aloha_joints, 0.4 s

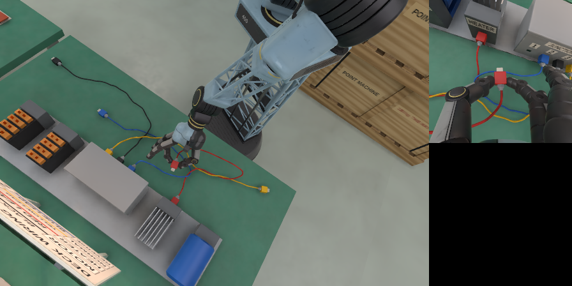R joints -49 56 -26 130 157 40 -68, 603 254 953, 48 25 -84, 62 -77 13, 20, tips 0 -23 175, 30 95 176, 0 20 177, -30 96 176. Torso joints 730. Base. Camera 787 493 1825, -37 -25 -90, -84 50 21
[-0.848, 0.980, -0.453, 2.268, 2.733, 0.694, -1.194, 0.13, 0.000, -0.023, 0.175, 0.030, 0.095, 0.176, 0.000, 0.020, 0.177, -0.030, 0.096, 0.176, 0.730, 0.000, 0.000, 0.000]

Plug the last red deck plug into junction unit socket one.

[-0.789, 1.096, -0.470, 2.208, 2.866, 0.826, -1.073, 0.03, 0.000, -0.003, 0.167, 0.030, 0.095, 0.176, 0.000, -0.008, 0.165, -0.030, 0.096, 0.176, 0.730, 0.000, 0.000, 0.000]
